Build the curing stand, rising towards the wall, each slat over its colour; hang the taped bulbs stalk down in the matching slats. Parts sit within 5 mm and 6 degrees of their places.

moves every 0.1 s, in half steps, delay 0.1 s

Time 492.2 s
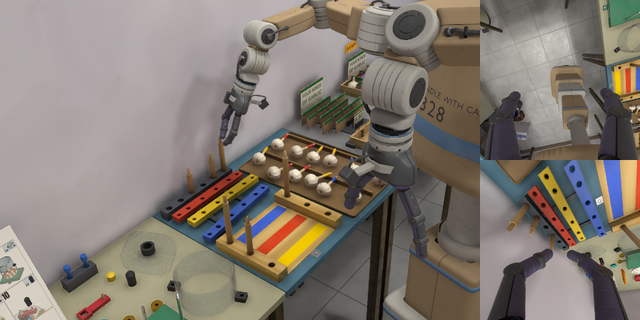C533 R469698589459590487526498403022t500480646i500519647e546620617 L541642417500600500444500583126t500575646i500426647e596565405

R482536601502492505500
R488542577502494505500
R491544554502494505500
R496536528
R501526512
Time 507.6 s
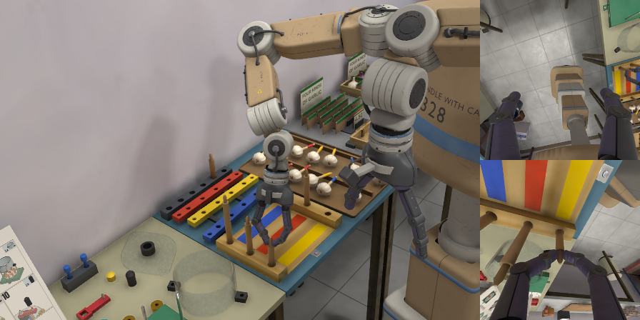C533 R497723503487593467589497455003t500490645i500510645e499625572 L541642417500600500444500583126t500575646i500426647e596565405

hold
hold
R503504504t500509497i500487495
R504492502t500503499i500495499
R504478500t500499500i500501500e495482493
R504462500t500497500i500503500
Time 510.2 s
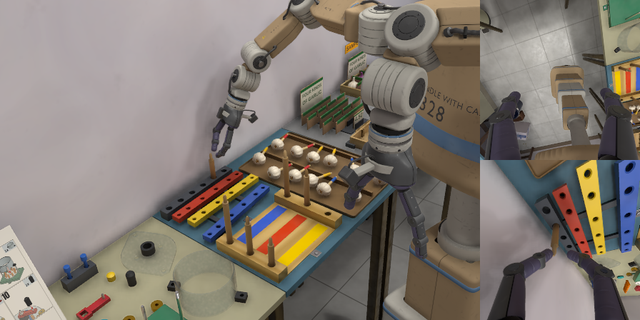C533 R462717601457589483535500406022t500480646i500519647e533617612 L541642417500600500444500583126t500575646i500426647e596565405

R490510497
hold
hold
hold
hold
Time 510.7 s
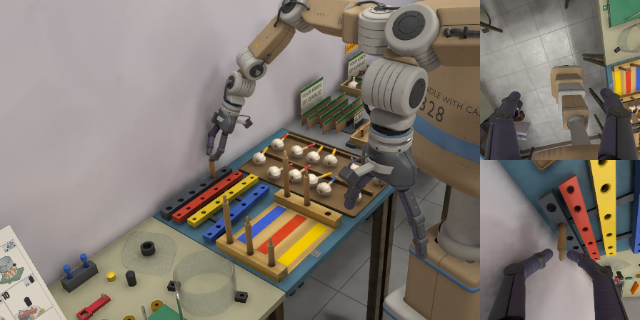C533 R457722603455588485532500405022t500480646i500519647e528618608 L541642417500600500444500583126t500575646i500426647e596565405

hold
hold
R504496497
hold
R504494497
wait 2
R505498498t500506500i500495500
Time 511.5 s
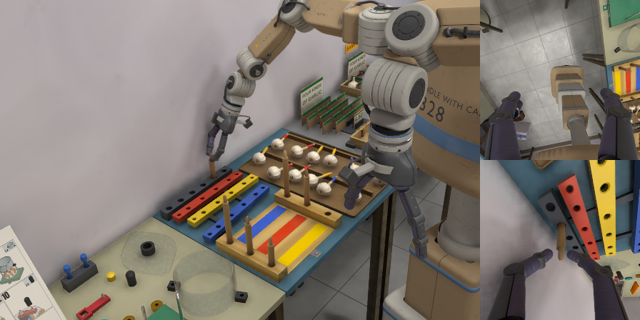C533 R457721602455588485532500405022t500480646i500519647e528618608 L541642417500600500444500583126t500575646i500426647e596565405

R505500498
Rt500506500i500495500
Rt500506500i500495500
Rt500506500i500495500
Rt500506500i500495500
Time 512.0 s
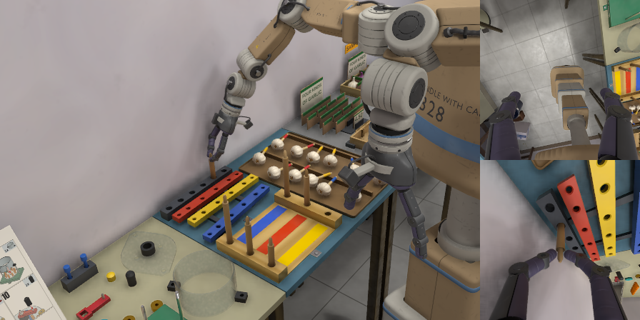C533 R457722602455588485532500405009t500488646i500514647e528618608 L541642417500600500444500583126t500575646i500426647e596565405

Rt500503498i500496498
Rt500507496i500488495
R503498499t500511494i500482491
Rt500513494i500481491
Ri500481491
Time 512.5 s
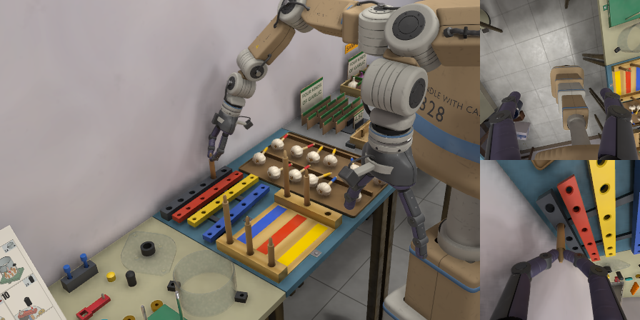C533 R457722602455588485532500405004t500491646i500511646e527618608 L541642417500600500444500583126t500575646i500426647e596565405

hold
hold
hold
R504494500
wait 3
R504480497
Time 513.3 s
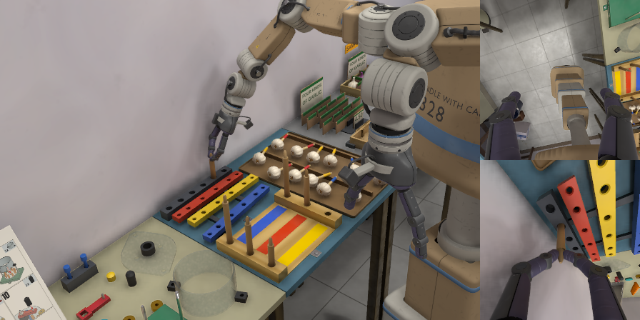C533 R457722603455588485532500405003t500491646i500511646e528618608 L541642417500600500444500583126t500575646i500426647e596565405

R504462497e516488513
R505448496e521484516
R508442486500496500500
R524446463498482499500
R545454445498468499500
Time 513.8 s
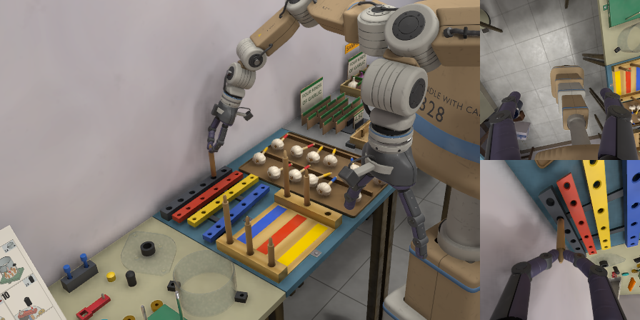C533 R458713601456588485533500406003t500491646i500511646e534615612 L541642417500600500444500583126t500575646i500426647e596565405

R565464435500456500500
R576472430500450500500
R581480430500450500500e535490514
R584486432498450499500
R586490433498450499500
